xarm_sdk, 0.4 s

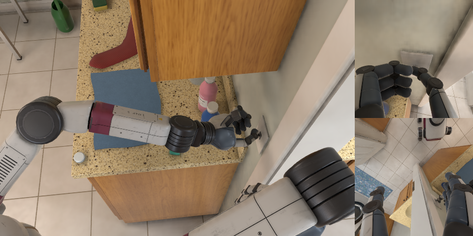R 482 -319 1407, 0 0 -100, 0 100 0, 126, tips 0 -75 145, 23 74 147, 0 74 147, -23 74 147. L 735 -156 1202, 74 -52 -43, -60 -79 -8, 0, tips 0 1 145, 23 -11 108, 0 -11 108, -23 -11 108. Camera 283 -262 2013, 38 32 -87, 63 -78 -1
right.set_servo_cartesian([482.1, -318.5, 1407.4, -180.0, 0.1, -180.0])
right.set_gripper_position(850)
right.move_thumb(0.0, -75.3, 145.1)
right.move_index(23.0, 73.6, 146.7)
right.move_middle(0.0, 73.6, 146.7)
right.move_ring(-23.0, 73.6, 146.7)
left.set_servo_cartesian([735.0, -156.4, 1202.1, -169.9, -64.4, -46.5])
left.set_gripper_position(0)
left.move_thumb(0.0, 0.5, 144.8)
left.move_index(23.0, -11.2, 108.0)
left.move_middle(0.0, -11.5, 108.3)
left.move_ring(-23.0, -11.2, 108.0)

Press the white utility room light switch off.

right.set_servo_cartesian([482.4, -318.3, 1407.3, -180.0, 0.0, -180.0])
left.set_servo_cartesian([737.1, -157.1, 1183.4, -169.8, -64.6, -46.5])
left.move_thumb(0.0, 0.4, 144.8)
left.move_index(23.0, -11.3, 107.9)
left.move_middle(0.0, -11.9, 108.8)
left.move_ring(-23.0, -11.3, 107.9)
